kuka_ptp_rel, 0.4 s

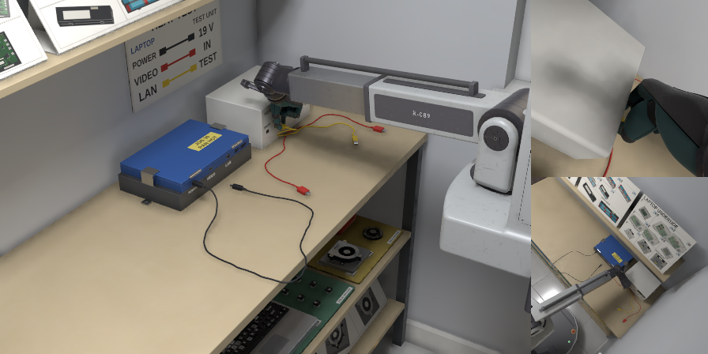R joints 9 83 225 -37 -74 91, 773 -225 59, 10 -1 -99, 0 -100 0, 0, tips 13 37 121, 16 61 122, 7 33 70, -8 29 64, -17 31 57. Torso joints 692. Base. Camera -300 1497 1074, 47 -72 -51, -84 -54 -2

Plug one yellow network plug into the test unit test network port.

PTP_REL {A1 0.42, A2 -1.18, A3 -24.3, A4 -0.57, A5 7.91, A6 5.71}
